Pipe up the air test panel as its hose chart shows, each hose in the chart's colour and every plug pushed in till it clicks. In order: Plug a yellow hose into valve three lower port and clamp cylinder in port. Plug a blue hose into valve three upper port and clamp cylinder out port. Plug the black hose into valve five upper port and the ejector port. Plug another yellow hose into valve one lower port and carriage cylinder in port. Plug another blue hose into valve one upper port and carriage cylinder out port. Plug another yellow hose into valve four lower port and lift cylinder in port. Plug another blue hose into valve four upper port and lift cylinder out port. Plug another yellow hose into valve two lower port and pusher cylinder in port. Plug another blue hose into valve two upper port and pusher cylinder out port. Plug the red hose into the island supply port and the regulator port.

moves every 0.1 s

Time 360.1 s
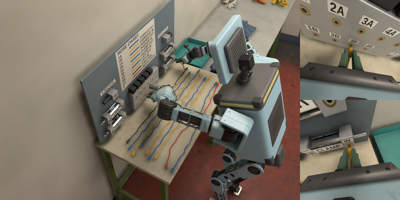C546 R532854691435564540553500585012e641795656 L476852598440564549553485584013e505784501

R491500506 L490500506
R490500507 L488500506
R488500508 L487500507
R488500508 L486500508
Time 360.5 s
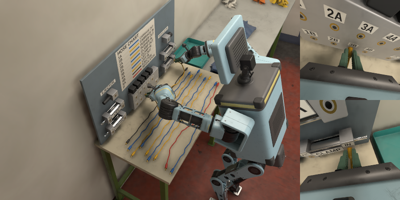C546 R530854692436565540553500585013e637794656 L473852599441565548553486584013e506785503

hold
R494500504 L492500504
R498500501 L496500502
R500500500 L499500500
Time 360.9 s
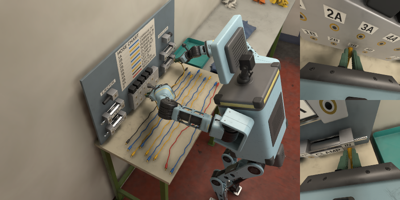C546 R530854692435565540553500585012e637794656 L473852599441564548552486584013e506784503

R500500500
hold
hold
R500500500500500500515 L498501500500500501515
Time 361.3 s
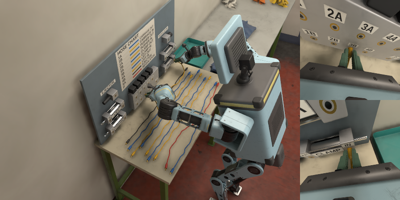C546 R530854692435564540553500585015e638795656 L473852599440564549552485584015e506785502

R499500500500500500509 L498501501500500501509
L499501501
L500500500
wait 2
R501499500 L500499500
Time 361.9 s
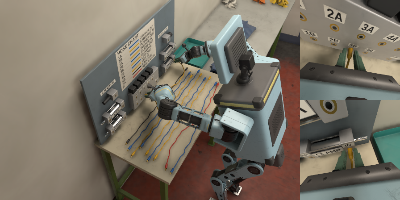C546 R530854692435564540553500585021e638795656 L473852599440563549553486584022e506785502

L501498499
R505494497 L505495496e499492498
R513487491 L510489491
R523485485500504500500 L517486482500497500500
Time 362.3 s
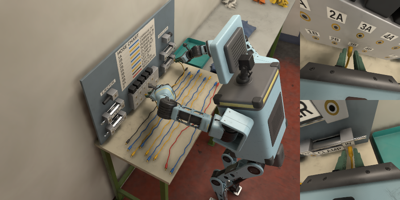C546 R533852691435565540553500585021e641794656 L475850598440563549553486584022e505782501

R532488480500509500500 L522488471499493499500
R532494479500513500500 L523493463499490499500
R525497484500516500500 L519497459499486500500
R517499488500518499500 L510501458498484500500e497495490
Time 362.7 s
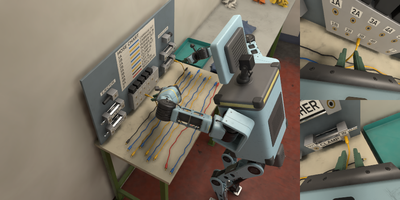C546 R546848682443564552567500574021e651793657 L485846583434564539540486591022e503777494

R512499491500519499500 L500504461498483499500e498497493
R508499493500520500500 L490505464498482499500e498499493
R507500494500520500500 L484505466498482500500
R506499495500519500500 L481505468498482500500
